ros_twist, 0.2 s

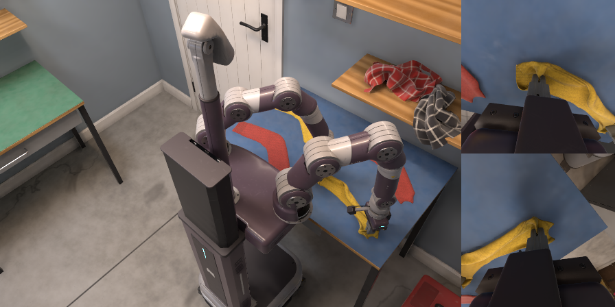R 270 -388 774, 0 0 -100, -62 -78 0, 2. L 345 -109 774, 0 0 -100, 21 -98 0, 2. Base. Camera -498 -601 2066, 41 51 -76, 70 -70 -9

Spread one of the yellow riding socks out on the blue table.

right_twist: {linear: {x: 0.011, y: 0.007, z: 0.023}, angular: {x: 0.00, y: 0.00, z: 0.00}}
right_gripper: {position: 0.000}
left_twist: {linear: {x: 0.003, y: -0.021, z: 0.027}, angular: {x: 0.00, y: 0.00, z: 0.00}}
left_gripper: {position: 0.000}
cmd_vel: {linear: {x: 0.000, y: 0.000}, angular: {z: 0.00}}
